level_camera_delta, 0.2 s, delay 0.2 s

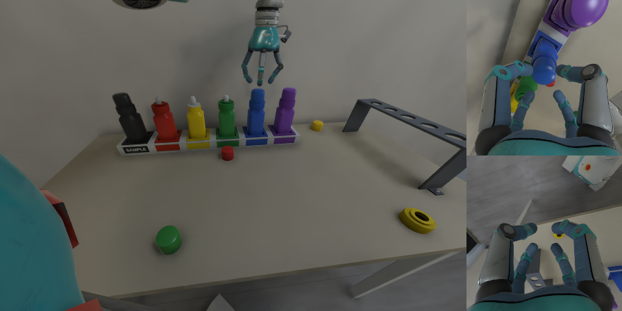R 447 90 28, 1 100 1, -59 0 80, 33, tips 0 -23 123, 23 0 123, 0 23 123, -23 0 123. L 83 112 522, -1 100 0, 99 1 -16, 47, tips 0 30 121, 30 0 122, 0 -30 122, -29 0 122. Base. Head 38 38. Camera 336, 0 62 79, 100 0 0

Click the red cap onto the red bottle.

R500500500500500500499i500500500m500500500r500500499 L461502451511521503510t500505502i506500501m500496501r494500501 B500500500
